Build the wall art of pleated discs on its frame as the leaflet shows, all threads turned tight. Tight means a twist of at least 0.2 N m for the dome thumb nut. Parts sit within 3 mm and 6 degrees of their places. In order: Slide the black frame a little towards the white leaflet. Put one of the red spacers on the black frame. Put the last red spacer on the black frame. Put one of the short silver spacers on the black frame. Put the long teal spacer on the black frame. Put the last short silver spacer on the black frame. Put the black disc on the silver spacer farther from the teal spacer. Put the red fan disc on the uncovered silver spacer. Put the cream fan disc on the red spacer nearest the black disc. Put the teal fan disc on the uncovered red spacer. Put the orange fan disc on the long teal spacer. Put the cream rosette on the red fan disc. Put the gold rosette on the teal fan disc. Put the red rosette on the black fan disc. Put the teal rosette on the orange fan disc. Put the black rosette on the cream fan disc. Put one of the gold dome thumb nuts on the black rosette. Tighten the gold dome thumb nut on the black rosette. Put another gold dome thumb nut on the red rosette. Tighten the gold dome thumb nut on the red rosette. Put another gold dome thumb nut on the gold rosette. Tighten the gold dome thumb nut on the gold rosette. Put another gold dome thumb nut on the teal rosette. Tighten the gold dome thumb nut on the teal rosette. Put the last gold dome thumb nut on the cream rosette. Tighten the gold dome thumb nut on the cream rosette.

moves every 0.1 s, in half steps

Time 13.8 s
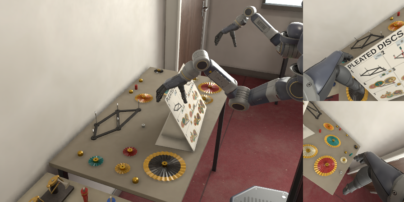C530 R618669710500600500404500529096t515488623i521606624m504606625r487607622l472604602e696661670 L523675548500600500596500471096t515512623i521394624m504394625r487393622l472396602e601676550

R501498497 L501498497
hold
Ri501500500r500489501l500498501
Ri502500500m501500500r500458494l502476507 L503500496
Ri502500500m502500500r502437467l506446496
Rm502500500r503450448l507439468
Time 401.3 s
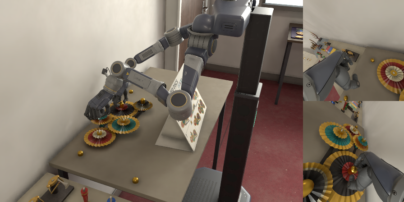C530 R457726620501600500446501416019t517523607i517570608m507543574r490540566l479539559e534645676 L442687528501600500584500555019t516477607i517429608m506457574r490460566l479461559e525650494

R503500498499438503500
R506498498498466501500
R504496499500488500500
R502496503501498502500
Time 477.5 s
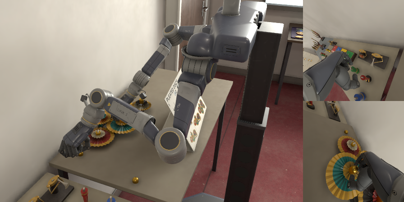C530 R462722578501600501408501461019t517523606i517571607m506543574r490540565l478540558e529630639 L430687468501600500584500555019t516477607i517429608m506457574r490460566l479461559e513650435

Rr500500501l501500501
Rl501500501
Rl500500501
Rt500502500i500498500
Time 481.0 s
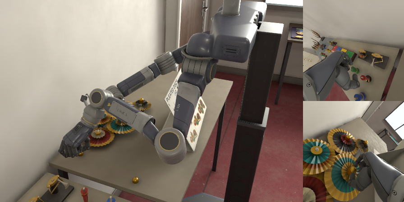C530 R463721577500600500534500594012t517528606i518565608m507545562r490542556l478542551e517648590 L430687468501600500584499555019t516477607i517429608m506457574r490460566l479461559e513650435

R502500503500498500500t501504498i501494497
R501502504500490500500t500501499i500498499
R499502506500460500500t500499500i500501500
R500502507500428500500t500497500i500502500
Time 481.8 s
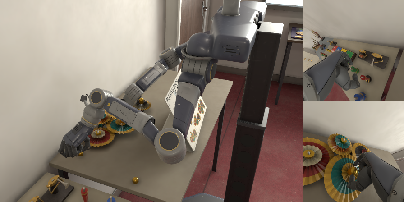C530 R462722578500600500441500581020t516523606i517570608m507545562r490542556l478542551e524652614 L430687468501600500584499555019t516477607i517429608m506457574r490460566l479461559e513650435

R503498501500400500500m500500501r500500501l500500501
R501500502498400501500t500501500m500499505r500500503l500498504e535470585
R498500501497398499500t501501500m500498507r500499503l500499503
R500500500499398498500m500498508r500498507l501498505e522450567
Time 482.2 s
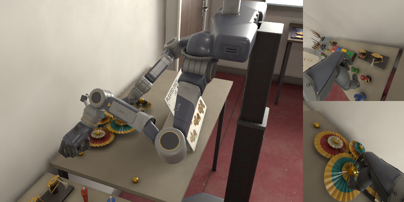C530 R462722578501600500401501517019t516523606i517570608m507544568r490542559l478540554e532646632 L430687468501600500584499555019t516477607i517429608m506457574r490460566l479461559e513650435

R500498500498408501500m500500506l501500503e506438549
R500498500498420501500m500500504r500500504l500500503
R498498501498432501500r500500502l500500502
R497496502498460501500m500500502r500500502
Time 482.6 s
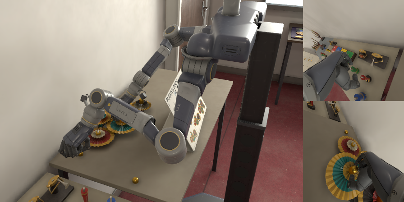C530 R462722578500600500408501461019t517523606i517570608m507543573r490540565l478540558e531632639 L430687468501600500584499555019t516477607i517429608m506457574r490460566l479461559e513651435

R497494502498486501500l501500501
Rl501500501
R501498502
R501498502500502500500t500504500i500496500l500499501
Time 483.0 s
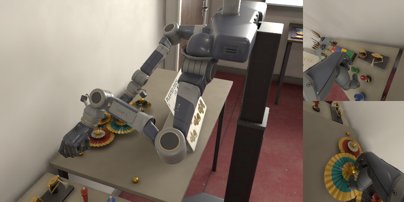C530 R462722578500600500409500458019t517523606i517570608m507543574r490540566l479540559e529628639 L430687468501600500584499555019t516477607i517429608m506457574r490460566l479461559e514651435

R503498501500504500500t500511500i501489500
R503498501500504500500t500502499i500498499m500500499
R501498502500504500500t501503499i501497498m500500497r500500497l501501498
R503498501500506500500t501505497i501495496
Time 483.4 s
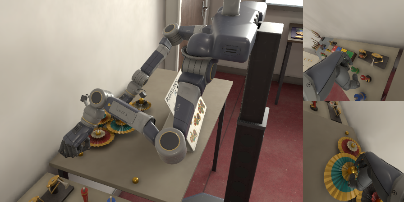C530 R461722578501600500408501461012t517527606i518566607m507543573r490540564l479539558e530629639 L430687468501600500584499555019t516477607i517429608m506457574r490460566l479461559e513651435

R503498501500506500500t501506498m500500497r500500497l501501497
R503498498500510500500t501508497i501494498m500500497r500500497l501500498
R503498498500540500500m500500497l500500498e517548496
R504498499500572500500i501494498m500500497r500500497l500500498e518572483
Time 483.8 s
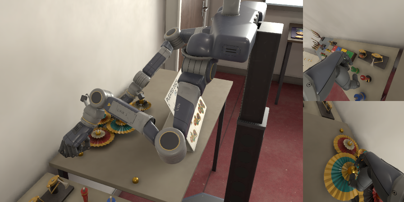C530 R462722578501600500402501483011t517528606i518565607m507544569r490540561l479540555e532635639 L430687468501600500584499555019t516477607i517429608m506457574r490460566l479461559e513651435

R504498499501592502500m500500497l500500498
R502498499501600502500m500500497r500501497l500501498e488562441
R502498499501602502500m500500497l500501498
R502498499501602502500e464534416
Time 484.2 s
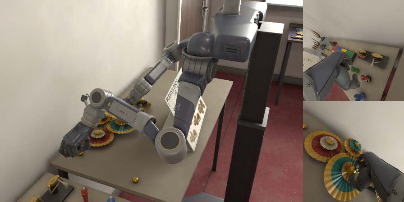C530 R462722578500600499416501554011t517528606i518565607m507544565r490541558l478541553e531649628 L430687468501600500584500555019t516477607i517429608m506457574r490460566l479461559e513650435

R503500501502602499500m500501498r500501498l500501498
R502500499502602499500e461514404
R503500501502602499500
R503498501500602500500m500501499r500501499
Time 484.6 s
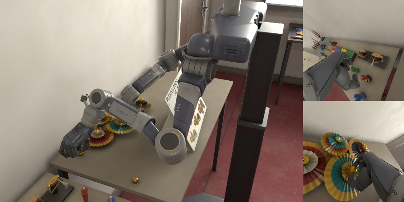C530 R463722578500600500467500594011t516529606i518565607m507545564r490542557l478542551e523653608 L430687468501600500584499555019t516477607i517429608m506457574r490460566l479461559e513651435

R503498501500598500500
R501500502502592499500e471472402
R504500502502566499500
R503498505500530500500
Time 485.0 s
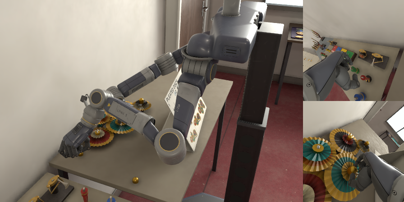C530 R463722577500600500532500595012t517529606i518565607m507545563r490542556l478542551e518649590 L430687468501600500584499555019t516477607i517429608m506457574r490460566l479461559e513651435

R503498505500508500500
hold
R504498502
hold
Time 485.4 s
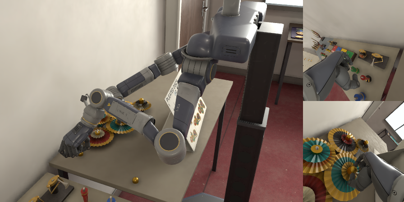C530 R463722577500600500533500594012t517528606i518565607m507545563r490543556l478542551e518649589 L430687468501600500584499555019t516477607i517429608m506457574r490460566l479461559e513651435

hold
hold
hold
R504498502
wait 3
R502498503500498500500t501505498i501496499
R503498505500490500500t500501500i500499500
R503498508498458501500t500499500i500501500
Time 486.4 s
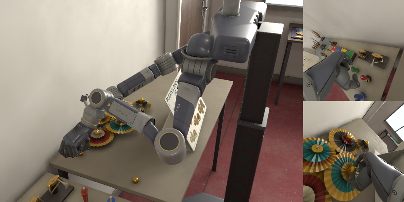C530 R463722577501600500530500595012t517528606i518565608m507545563r490543556l478542551e518649590 L430687468501600500584499555019t516477607i517429608m506457574r490460566l479461559e513651435

R501500509498426501500t500497500i500502500
R502500506500408500500t499496500i499504499e524516587
R503500505500400500500t499496501
R504500502500396500500t499498500e533500598
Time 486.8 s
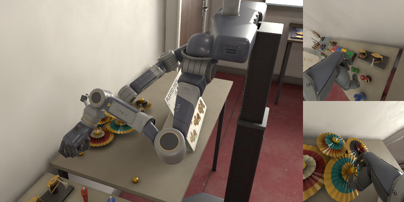C530 R462722578501600500467500594019t517524607i517569607m507545563r490543556l478542551e523653609 L430687468501600500584499555019t516477607i517429608m506457574r490460566l479461559e513651435

R503498501498396501500t499499499i500501500
R500498500498396501500t500500499m500499505r500500503l501498502e537480593
R498498501498396501500i500501501m500498507r500499504l500499503
R499498503500396500500m500498507r500498507l501498506e530458578
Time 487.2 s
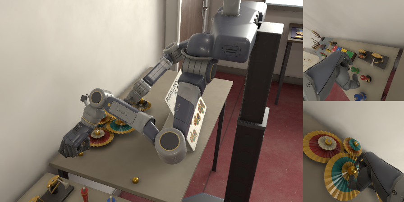C530 R462722578501600500409501542019t517523606i517570607m507544567r490542559l478540553e531650629 L430687468501600500584499555019t516477607i517429608m506457574r490460566l479461559e513651435

R500498500500398500500m500500506r500499504e518442567
R500498500498410501500m500500504r500500503l500500502
R500498500498426501500m500500503r500500502l500500502e489432527
R500498500497434499500
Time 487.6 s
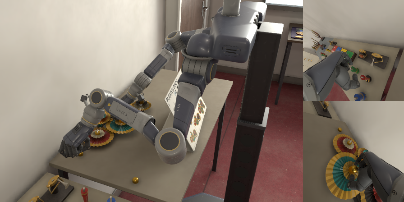C530 R462722578501600501402501481019t517523606i517571608m507543573r490541563l478540557e533637639 L430687468501600500584499555019t516477607i517429608m506457574r490460566l479461559e513651435

R497496502498456501500r500500502l501499502
Rr500500502
Rl500500501
Rr500499501
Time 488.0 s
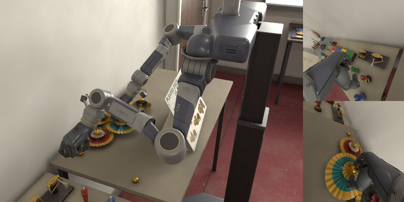C530 R462722578500600500410500456019t517523606i517571608m507543574r490541566l479539559e529629639 L430687468501600500584499555019t516477607i517429608m506457574r490460566l479461559e513651435

Rt500502500i500498500
R500498500t501505500i501495500
R497496499500504500500
R499496498500506500500i500495500
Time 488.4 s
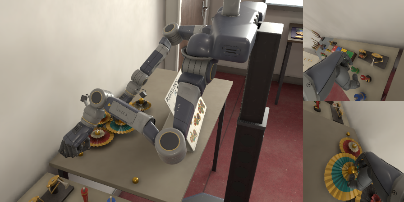C530 R461722578500600500409500458014t517527606i518567608m507543574r490540566l478539559e529629639 L430687468501600500584499555019t516477607i517429608m506457574r490460566l479461559e513651435

R502498499500506500500t500499500i500495500
R503498501500506500500t500498500i500499500
R503498501500506500500t500506497i501493496m500500499r500501498l500500499
R506500501500528500500t501514495i502487493m500500497r500500497l501500497
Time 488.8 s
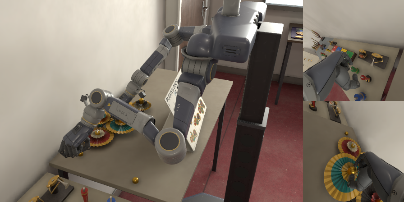C530 R461722578501600500408501462013t517526606i518564608m507543574r490540566l478539559e530631639 L430687468501600500584499555019t516477607i517429608m506457574r490460566l479461559e513651435

R506500501500558500500t502518493i504484491r500500497e523568492
R506500501500580500500i503484491m500500497r500500497l501501497
R506500498500594500500t502518492i502482490m500500497r500500497e496568450
R505500497501602502500t503518492m500500497r500500497l500500498
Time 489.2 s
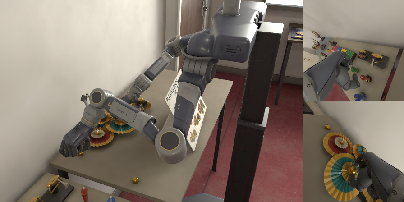C530 R461721578501600500400501507011t516528606i519564608m507543570r490540562l479540556e533646634 L430687468501600500584500555019t516477607i517429608m506457574r490460566l479461559e513651435

R504500499501606502500m500500497r500500497l500500498e466542419
R502502496500606500500i498481489m500500497l500500498
R502502496500604500500t507518491m500500497r500501497l500501498e459518402
R502502499502604499500
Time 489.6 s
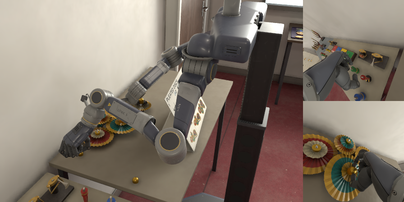C530 R462721578500600499435501576010t513528607i522564608m507543566r491540559l479540553e526653616 L430687468501600500584500555019t516477607i517429608m506457574r490460566l479461559e513651435

R503502501502604499500t508518491m500501498l500501498
R504502499501586502500i502481489m500501498r499501499
R503502501500544500500
R503502501500514500500
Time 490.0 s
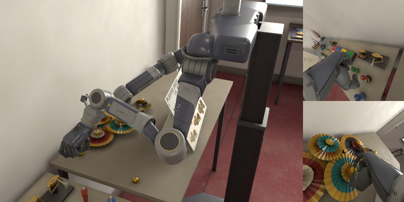C530 R462721577500600500496500600011t514528607i521564609m507544563r490542557l478541551e521653600 L430687468501600500584499555019t516477607i517429608m506457574r490460566l479461559e513651435

Rm500501499r500501499l500501499
hold
hold
R498502501500534500500t508518490r500501499
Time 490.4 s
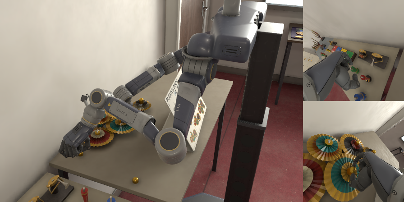C530 R463721577500600500498500600012t514528607i522564609m507545563r490542556l478542551e521653600 L430687468501600500584500555019t516477607i517429608m506457574r490460566l479461559e513651435

R498502501500568500500
R500502500500564500500
R503502501499534498500t510518490i499481488
hold
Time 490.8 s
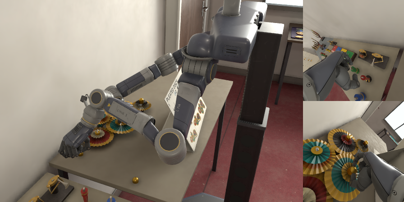C530 R462721577500600500535500594011t513529606i522564609m507545563r490543555l478542550e518649587 L430687468501600500584499555019t516477607i517429608m506457574r490460566l479461559e513651435

hold
R504502502500502500500
Rt511518491i501481489
hold
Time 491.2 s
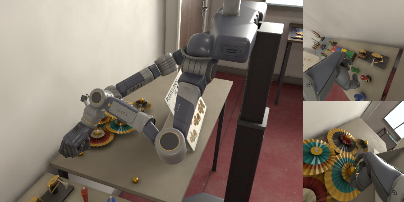C530 R462721577500600500536500593011t515529607i519564609m507545563r490543555l478542550e518649587 L430687468501600500584500555019t516477607i517429608m506457574r490460566l479461559e513651435

hold
Ri503482490
R504498502500500500500
hold
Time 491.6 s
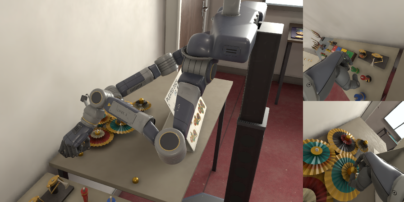C530 R462721577501600500535500594012t517528607i517564609m507545563r490543555l478542550e518649587 L430687468501600500584499555019t516477607i517429608m506457574r490460566l479461559e513651435

hold
hold
R499500503t505513495i502488494
R499502503500500500500t501503499i500497499
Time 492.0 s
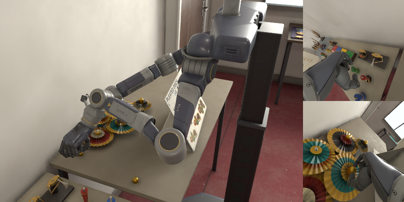C530 R463721577501600500535499594012t518528607i518564609m507545563r490543555l478542550e518649587 L430687468501600500584499555019t516477607i517429608m506457574r490460566l479461559e513651435

R499502503498496501500t500499500i500501500
R499502503498492501500t500497500i500502500
R502502503500472500500t500496501i500503500
R502502503500450500500t499494500i499506500m500500501r500499501l500500501
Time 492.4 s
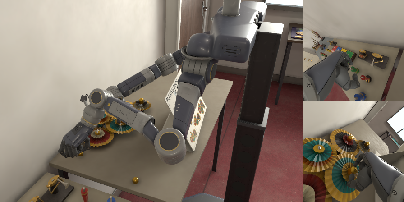C530 R462722577501600500525500597016t517525607i518567609m507545563r490543555l478542550e519651591 L430687468501600500584499555019t516477607i517429608m506457574r490460566l479461559e513651435

R504500502500440500500i499505499m500499505r500498504l500498504
R504500502500440500500t499499499m500498507r500497505l501497504
R504500502498440501500i500500499m500498508r500499506l500499503e517510558
R501500502498444501500t500502500m500500506l500500502
